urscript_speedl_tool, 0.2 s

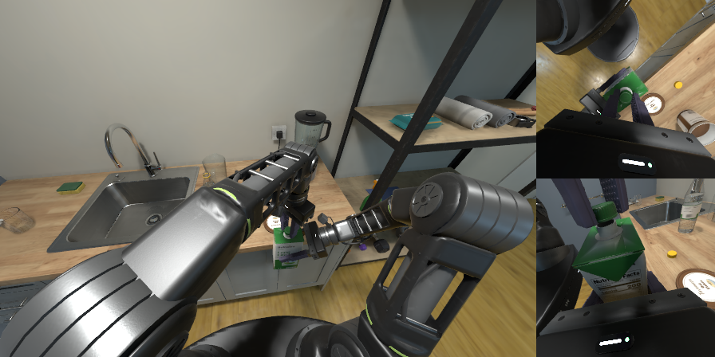R 48 603 309, -90 42 -7, -8 0 100, 59. L 63 481 310, 0 100 0, -66 0 75, 26. Camera 698, 0 66 75, 100 0 0

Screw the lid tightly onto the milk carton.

speedl(in_tool([0.000, 0.000, 0.000, 0.00, 0.00, 0.00]), a=5) # right
rq_move(141) # right
speedl(in_tool([0.000, 0.000, 0.000, 0.00, 0.00, 0.00]), a=5) # left
rq_move(255) # left
